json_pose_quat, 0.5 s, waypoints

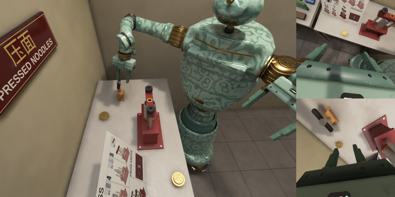R 417 -355 228, 22 -1 -98, -38 92 -10, 45. L 388 248 378, 44 -30 -85, -62 -78 -5, 110. Base. Camera 806 177 734, -52 -47 -71, -67 74 0
{"right": {"position": [0.417, -0.355, 0.228], "rotation": [0.107, -0.200, 0.973, -0.028], "gripper": 0.045}, "left": {"position": [0.388, 0.248, 0.378], "rotation": [0.068, 0.904, -0.325, 0.268], "gripper": 0.110}, "base": [0.000, 0.000, 0.000]}

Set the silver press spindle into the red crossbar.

{"right": {"position": [0.384, -0.451, 0.178], "rotation": [0.001, -0.299, 0.954, -0.001]}, "left": {"rotation": [0.067, 0.904, -0.325, 0.268]}}
